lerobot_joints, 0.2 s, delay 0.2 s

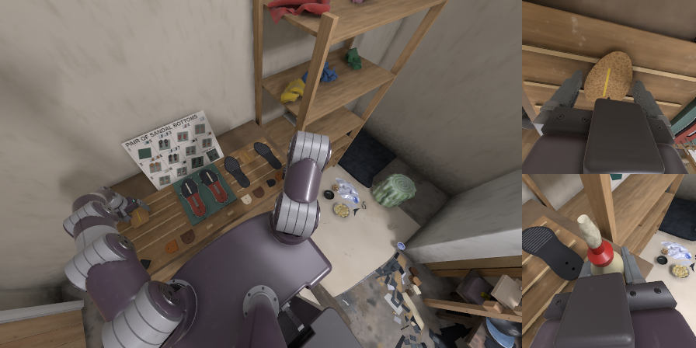R joints 48 59 68 63 -2 -71 0, 346 -488 50, 61 -63 -48, -72 -69 0, 43. L joints 15 86 10 37 -1 46 -14, 573 337 39, 0 0 -100, 1 -100 0, 94. Torso joints 845. Base. Camera -5 -21 906, 41 -29 -86, -56 -83 1
{"right_j1.pos": 47.9, "right_j2.pos": 59.2, "right_j3.pos": 68.1, "right_j4.pos": 63.4, "right_j5.pos": -1.8, "right_j6.pos": -71.2, "right_j7.pos": 0.3, "right_grip.pos": 46, "left_j1.pos": 15.1, "left_j2.pos": 86.1, "left_j3.pos": 10.5, "left_j4.pos": 37.2, "left_j5.pos": -0.6, "left_j6.pos": 46.1, "left_j7.pos": -14.1, "left_grip.pos": 100, "t1.pos": 845.4, "forward.pos": 0.0, "left.pos": 0.0, "turn_left.pos": 0.0}

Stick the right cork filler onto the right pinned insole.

{"right_j1.pos": 47.9, "right_j2.pos": 59.3, "right_j3.pos": 68.1, "right_j4.pos": 63.2, "right_j5.pos": -1.7, "right_j6.pos": -71.4, "right_j7.pos": 0.2, "right_grip.pos": 71, "left_j1.pos": 15.2, "left_j2.pos": 87.6, "left_j3.pos": 10.0, "left_j4.pos": 36.1, "left_j5.pos": -0.6, "left_j6.pos": 45.9, "left_j7.pos": -14.2, "left_grip.pos": 100, "t1.pos": 845.4, "forward.pos": -0.2, "left.pos": 0.1, "turn_left.pos": 0.0}
